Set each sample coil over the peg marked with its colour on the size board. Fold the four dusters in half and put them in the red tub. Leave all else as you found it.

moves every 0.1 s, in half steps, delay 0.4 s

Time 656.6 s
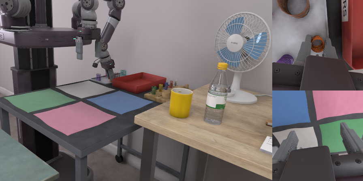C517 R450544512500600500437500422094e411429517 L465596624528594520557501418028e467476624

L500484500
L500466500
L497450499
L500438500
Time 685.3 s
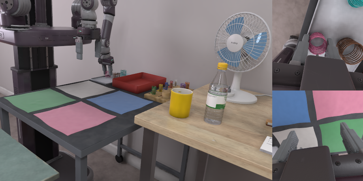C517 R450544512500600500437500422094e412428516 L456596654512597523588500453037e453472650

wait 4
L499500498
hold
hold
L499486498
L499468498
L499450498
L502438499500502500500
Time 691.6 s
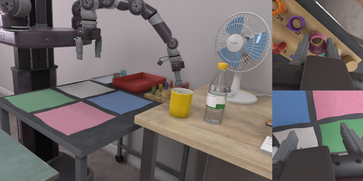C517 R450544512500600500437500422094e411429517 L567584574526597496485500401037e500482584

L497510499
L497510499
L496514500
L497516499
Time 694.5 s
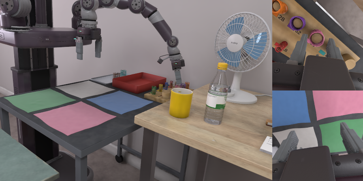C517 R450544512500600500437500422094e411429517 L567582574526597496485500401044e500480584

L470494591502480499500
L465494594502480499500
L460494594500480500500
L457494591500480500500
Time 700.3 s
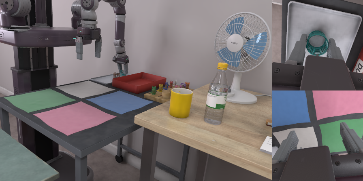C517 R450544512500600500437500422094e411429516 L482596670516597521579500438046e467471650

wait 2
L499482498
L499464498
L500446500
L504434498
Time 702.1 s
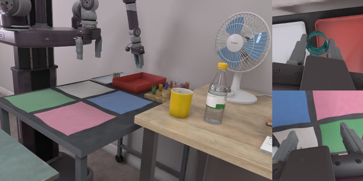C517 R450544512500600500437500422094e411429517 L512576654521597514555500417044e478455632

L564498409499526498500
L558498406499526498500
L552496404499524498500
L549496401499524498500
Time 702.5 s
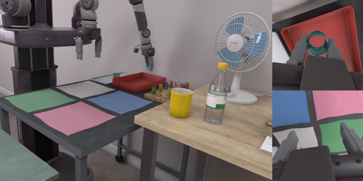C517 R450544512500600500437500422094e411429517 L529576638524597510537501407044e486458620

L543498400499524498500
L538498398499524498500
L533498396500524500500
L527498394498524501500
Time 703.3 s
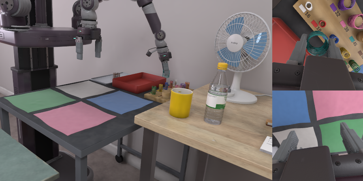C517 R450544512500600500437500422094e411429517 L551576597526597501501501400044e495463596

L503512422497516499500
L502518445499512498500
L498524470
L497522490
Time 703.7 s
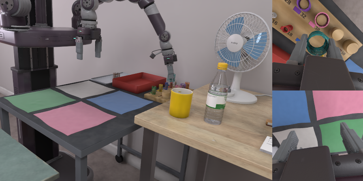C517 R450544512500600500437500422094e411429517 L556576574526597497484501401044e496467584

L497512499
hold
hold
hold
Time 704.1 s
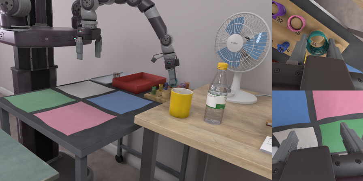C517 R450544512500600500437500422094e411429517 L557580562525597494475501403044e496472577

hold
hold
hold
hold
hold
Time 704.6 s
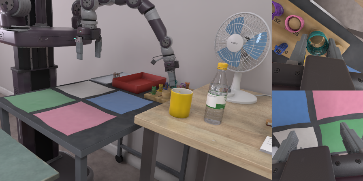C517 R450544512500600500437500422094e411429517 L557582562526596494475500403044e497474577

L496498502
L496502502
L498504501
L497508499
L497510499
L497510499
L498510501
L498510501
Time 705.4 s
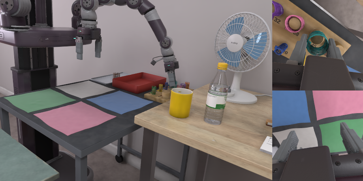C517 R450544512500600500437500422094e411429517 L557583562526596494475500403044e497474577

L496512500
L496512500
L496512500
L496514500
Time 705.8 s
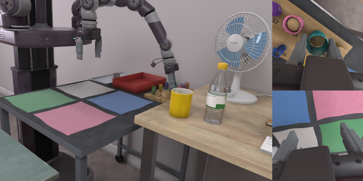C517 R450544512500600500437500422094e411429517 L557586562526596494475500403044e497477577

L496516500
L496512500
L496506500
hold
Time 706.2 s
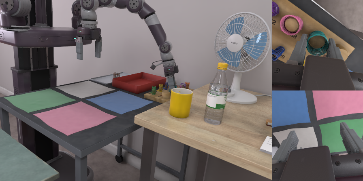C517 R450544512500600500437500422094e411429517 L557589562526596494475500403044e498479577

hold
L496498500501502502507
hold
L498498501500500500500
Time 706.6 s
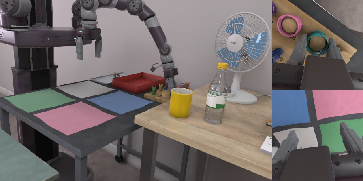C517 R450544512500600500437500422094e411429517 L557592562526596494475500403044e498482577

hold
L497496499
L497488499
L497480499
L497470499
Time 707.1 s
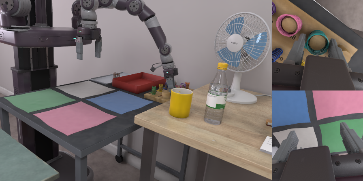C517 R450544512500600500437500422094e411429517 L557592562525597494475500403051e498482577

L497460499
L496456502
L498458501
L497474499
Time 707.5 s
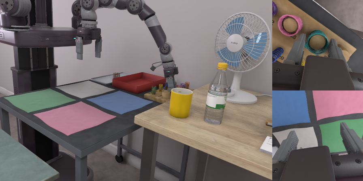C517 R450544512500600500437500422094e411429517 L557590562525597494475500403051e498481577

L497490499
hold
hold
L494498514500496500500
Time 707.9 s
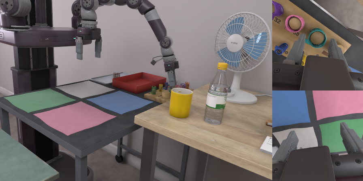C517 R450544512500600500437500422094e411429517 L557581562526596494475500403051e497473577

L489496532500494500500
L485496550500490500500
L481494565500486500500
L473496579500484500500
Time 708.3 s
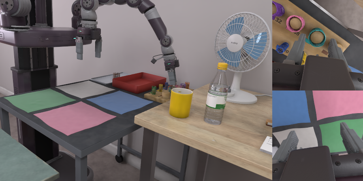C517 R450544512500600500437500422094e411429517 L557580562525597494475500403051e497473577

Re500502500 L465494591500482500503e499472547
L458494595500480500500
L456494594502478499500
L450496592502478499500
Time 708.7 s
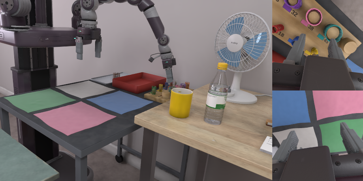C517 R450544512500600500437500422094e411429517 L553580575526597496484500401051e496470583

L445496591500478500500
L441494588501476502500
L436494586501476502503
Re502500499 L430494583500476500500e457490548
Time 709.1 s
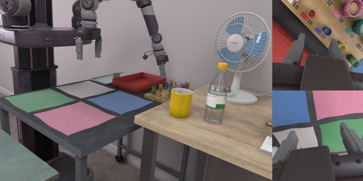C517 R450545512500600500437500422094e411429517 L544579595527596500499500400054e495463594

Re504500498 L428496579500476500500e439498544
Re504500500 L422494575501476502500e432500539
Re504500500 L418492573501476502500e429498533
Re504500500 L414494568500474500500e427498528
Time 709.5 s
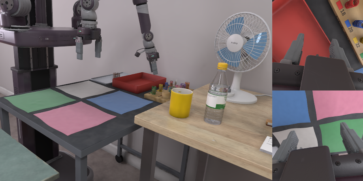C517 R450544512500600500437500422094e411429517 L531579614526597504517500401057e491459605

Re504500500 L410494561500474500504e424500523
Re504500500 L405494555501474502500e420500516
Re504500500 L400494550501472502500e420500509
Re504498500 L398494542501472502500e420500502
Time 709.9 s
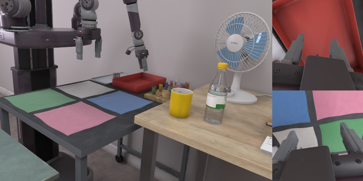C517 R450544512500600500437500422094e411429516 L515578629525596509535500406057e477458614

L401494534501472502500e425496498
L419496525500476500500e443498498
L437500516500482500503e462500501
Re503500501 L445502512501486502500e479496506
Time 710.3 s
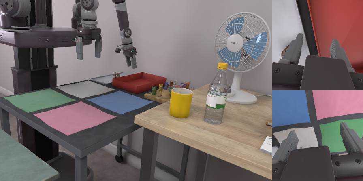C517 R450544512500600500437500422094e412428516 L494577639522596514553500415061e461457617

L451506509501486502500e488500511
Re496502500 L459522507501488502500e501512520
L468536503501492502500e516522532
L482534500e521526528
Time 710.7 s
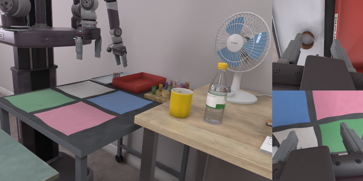C517 R450544512500600500437500422094e413428516 L479577643520596517566499425064e450456618

L496524500
L499512498
hold
hold
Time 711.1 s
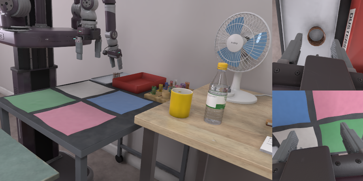C517 R450544512500600500437500422094e412428516 L471583644518597518571500430064e450458622

L497498499
L497502499
L500510500
L500516500e513516513
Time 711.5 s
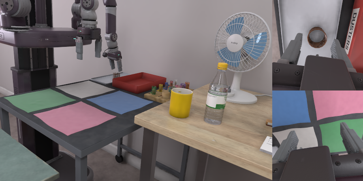C517 R450544512500600500437500422094e412428516 L471585644518597519571500430064e452461624

L499524498e522522522
L499530498e523528524
L497528499e519528520
Re500502500 L497522499e512524514
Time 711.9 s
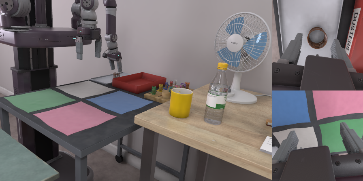C517 R450544512500600500437500422094e412428516 L471587644518597519571501430064e452462625

L497516499e513518512
L499512498
L499506498
hold
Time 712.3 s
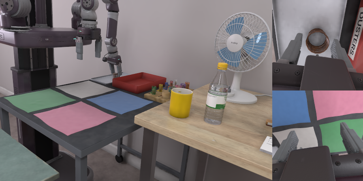C517 R450544513500600500437500422094e412428516 L471593644517597518571501430064e457467629

L497498499501500497497
hold
L497498499500498500497
hold
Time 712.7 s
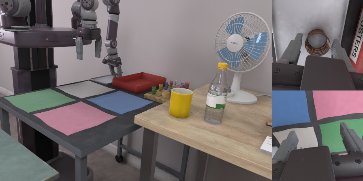C517 R450544512500600500437500422094e412428516 L471596644518597519571501430064e459470631

L500498500500500500497
hold
L497498499500500500497
hold
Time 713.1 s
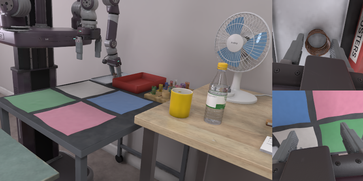C517 R450544512500600500437500422094e412428516 L471596644518597519572500430058e459470631

L497498499500500500497
hold
L500500500500500500497
hold
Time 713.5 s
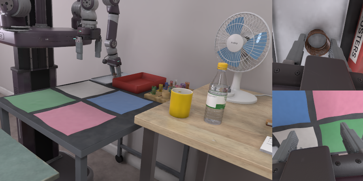C517 R450544512500600500437500422094e412428516 L471596644518597519572500430052e459470631

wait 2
L497484499
L497466499
L499450498
L503438496500502500500
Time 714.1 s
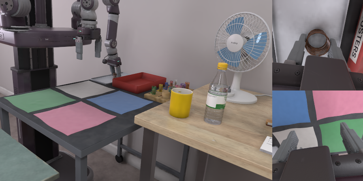C517 R450544512500600500437500422094e412428516 L471596644518597519572500430049e459470631

L524432495500508500500
L549434491500516500500
L574456483500524500500
L590480475500530500500
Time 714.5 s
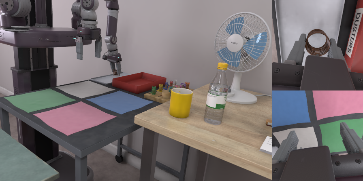C517 R450544512500600500437500422094e412428516 L471588644518597519572500430049e457464629

L595494466498532501500
L595496457499532498500
L591496450499530498500e548506471
Re499500498 L585496442499530498500e550506470
